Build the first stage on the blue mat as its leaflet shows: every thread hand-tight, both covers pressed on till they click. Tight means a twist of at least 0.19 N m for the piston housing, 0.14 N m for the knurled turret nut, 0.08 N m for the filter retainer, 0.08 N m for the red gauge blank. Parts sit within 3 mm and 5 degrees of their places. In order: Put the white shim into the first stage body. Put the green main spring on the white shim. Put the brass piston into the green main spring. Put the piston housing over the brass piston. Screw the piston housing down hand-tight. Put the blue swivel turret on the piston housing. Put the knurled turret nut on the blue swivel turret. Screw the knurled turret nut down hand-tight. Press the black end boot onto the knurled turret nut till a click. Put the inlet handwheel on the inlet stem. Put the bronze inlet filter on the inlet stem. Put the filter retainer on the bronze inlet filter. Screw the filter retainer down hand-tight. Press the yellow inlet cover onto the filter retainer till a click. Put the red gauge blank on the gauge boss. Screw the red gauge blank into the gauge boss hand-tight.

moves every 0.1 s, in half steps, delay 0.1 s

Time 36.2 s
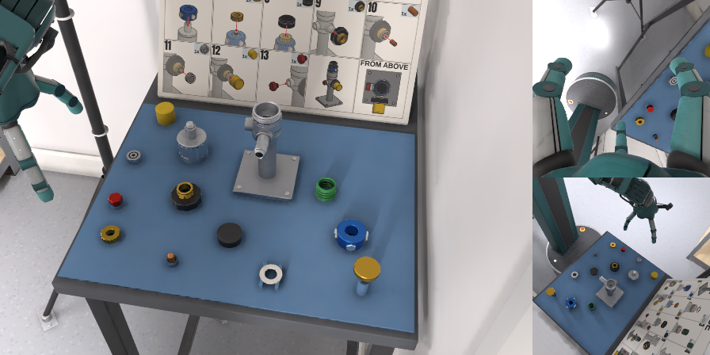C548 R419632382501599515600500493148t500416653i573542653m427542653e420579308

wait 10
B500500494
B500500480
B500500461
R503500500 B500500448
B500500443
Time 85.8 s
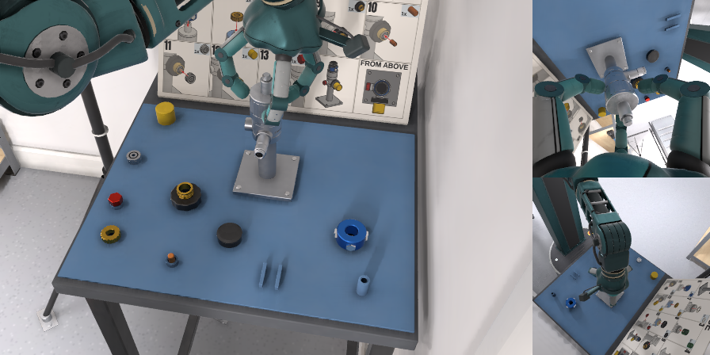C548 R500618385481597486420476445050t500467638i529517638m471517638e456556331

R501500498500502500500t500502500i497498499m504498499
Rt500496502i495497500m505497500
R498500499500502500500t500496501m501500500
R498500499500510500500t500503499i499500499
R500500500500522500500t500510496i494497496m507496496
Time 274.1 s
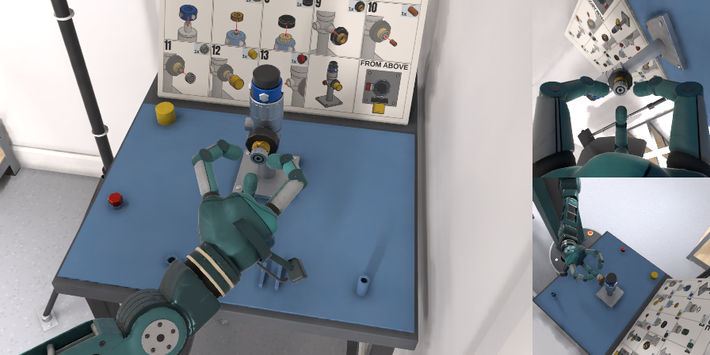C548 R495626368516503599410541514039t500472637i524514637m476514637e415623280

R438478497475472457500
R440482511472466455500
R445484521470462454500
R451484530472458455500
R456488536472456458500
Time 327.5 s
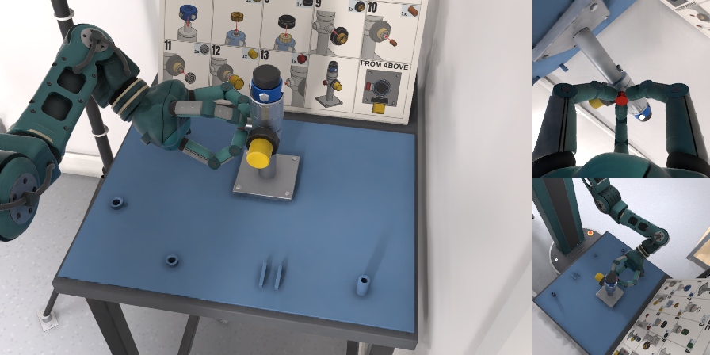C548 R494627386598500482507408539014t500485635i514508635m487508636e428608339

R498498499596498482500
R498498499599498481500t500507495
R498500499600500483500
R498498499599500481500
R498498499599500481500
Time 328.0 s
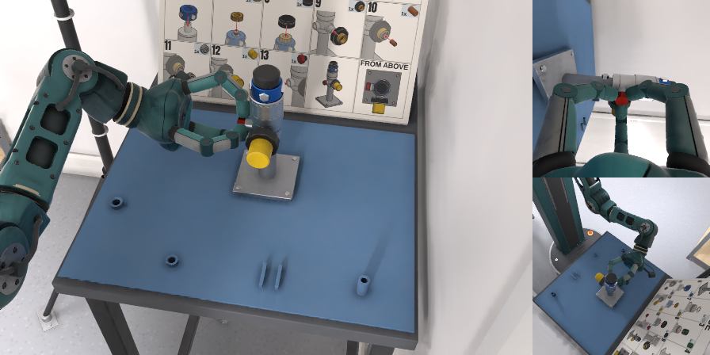C548 R494627386598500482491413452014t500485635i514508635m487508635e425618325

R498498499599498481500
R498500499596498482500
R498500499589500481500
R497500500558498487500
R497500500523498493500
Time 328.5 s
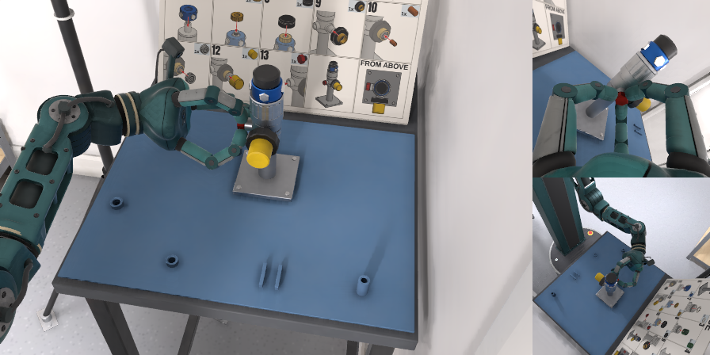C548 R494627386598500482482481403014t500485635i513508635m487508635e423623315

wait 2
Rt500506496i490494493m510494493
R498500499t500503498i496497497m504497497
R498500499497500500500t500499500i500500501m500500501
R498500499492500501500t500499500i501500500m499500500
R498500499461502507500t500498500i501501500m499501500
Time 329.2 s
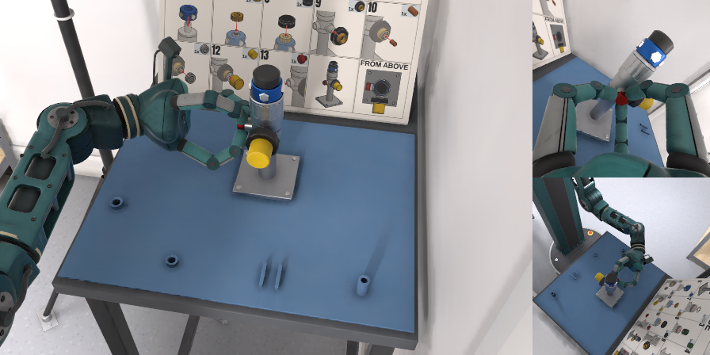C548 R494627386598500483483486402015t500484635i514508636m486508636e423624314

R500500497429502513500t500498499i502501499m498501499
R500498500409500515500t500496499i503502499m497502499
R502498501404498518500
R500498503401500519500t500498500m498501500
R499500502402500517500t500499501i501501501m498501501
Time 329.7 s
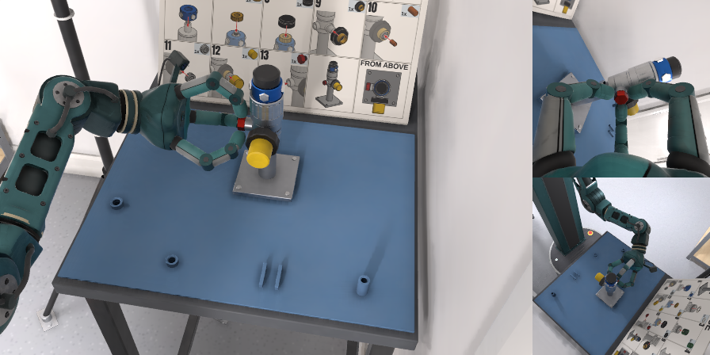C548 R494627386598499482487430430023t500480635i517510635m483510635e424621319

R499500502402500517500
R502500501402500517500t500499501
R502498501404502518500
R500498500408502516500
R500498500440502511500
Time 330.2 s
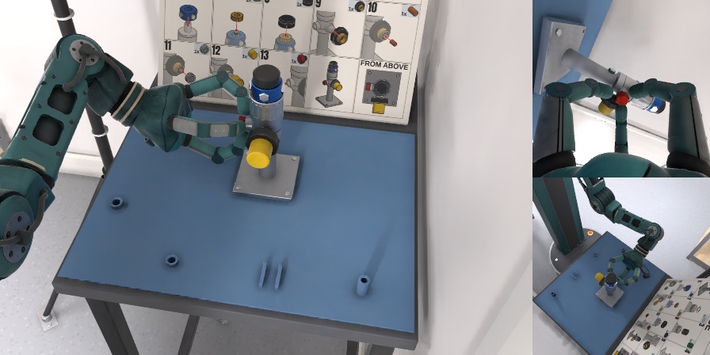C548 R494627386599499483501401513027t500478636i519511636m481511636e426613333

R500500500476502504500
hold
R500498500502500501500
hold
hold
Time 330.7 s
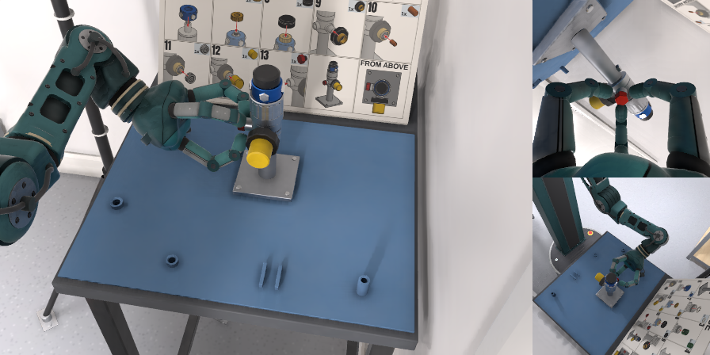C548 R494627386599500483507408539027t500478636i519511636m481511636e427608338

Rt500502500i498499500m502499500
Rt500505500i496498500m504498500
hold
R500500500501500498500t500504500i496498500m504498500
Rt500503500i496498500m504498500
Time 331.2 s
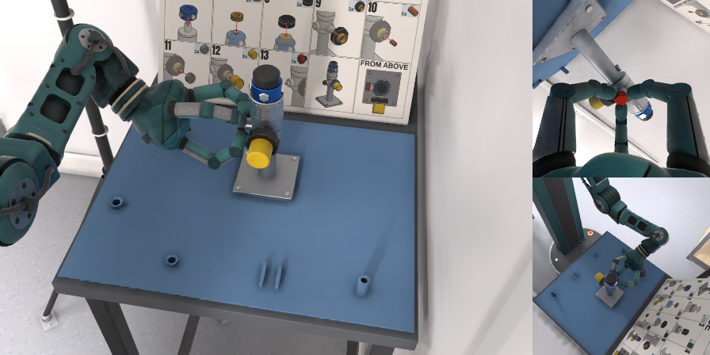C548 R494627386599500483507408539019t500482636i515509636m485509636e427608338

R500500500503500500500t500498500i500500501m504498500
R500500500510500500500t500503498i494497496m505497496
R501500498521500496500t500508494i488493490m511494490
R501500498547500492500t500509494m511493490
R500502500574500487500t500508495i488493491m511493491
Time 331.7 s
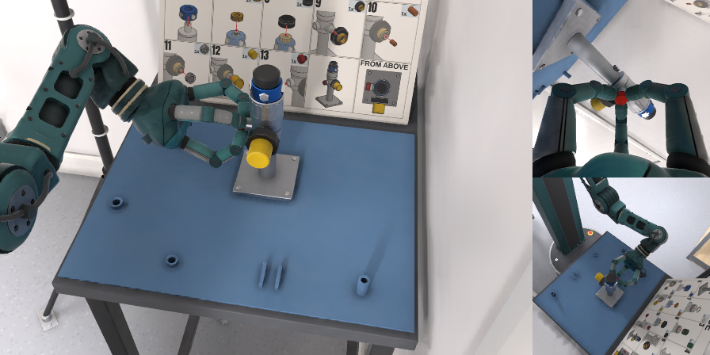C548 R494627386598500483503402521014t500484635i513508635m487507635e427611335

R497500500586500484500t500509495i487492491m513493491
R497500500586500484500t500510494i486491489m514492489
R498502499586500484500
R498500499589498484500
R498500499589498484500
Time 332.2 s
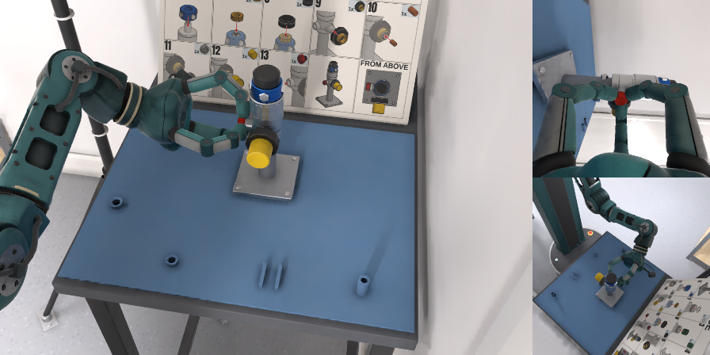C548 R494627386598500482491414450014t500485635i513508635m487507635e425618324

R498500499588500483500
R497500500588500483500
R497500500584498485500
R497500500561498487500
R499500502535500492500
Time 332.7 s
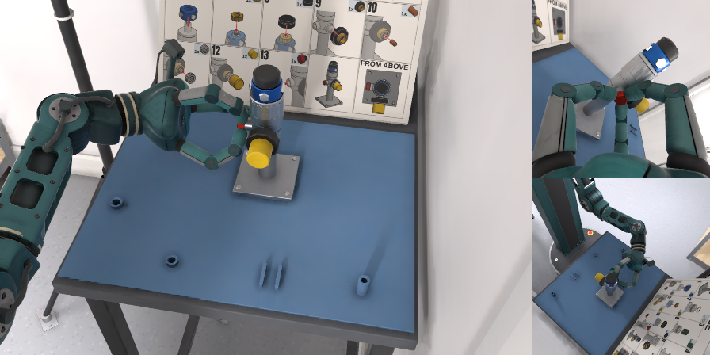C548 R494627386598500482483479404013t500484635i513507635m487507635e423623314

R499500502517500495500
hold
R499500502503500500500
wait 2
Rt500505497i493495495m507495495
Rt500499500i499500500m501500500
R499500502500500500500i501500500m499500500
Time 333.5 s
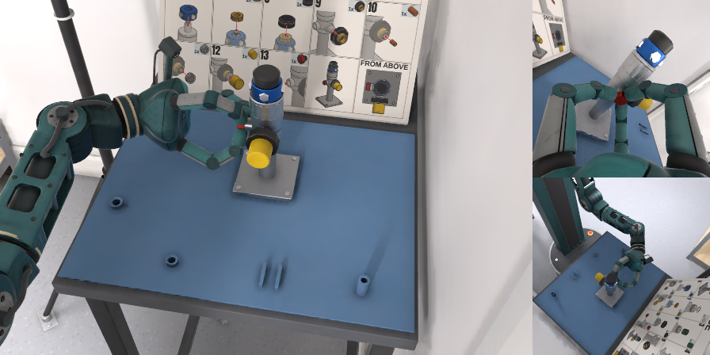C548 R494627386598500482482486403014t500484635i513507635m487507635e423623314

R500502500t500499500i501501500m499500500
Rt500498499i502501499m499501499
Rt500497499i502501499m498501499
Rt500494500i506503500m494503500
Ri506504501
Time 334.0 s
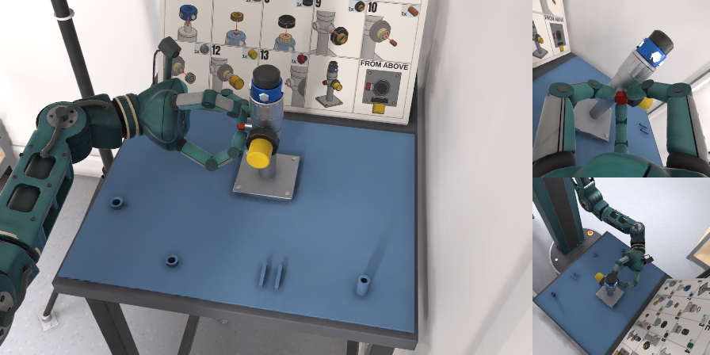C548 R494627386598500482483486403020t500481635i515509635m485509635e423623314

Rt500497501i504502501m496502501
R494500501t500497501i503502501m497502501
R482500504t500492501i507504501m493504501
R469496504t500489505i511507507m489507507
R459490501t500489507i511506508m489506508
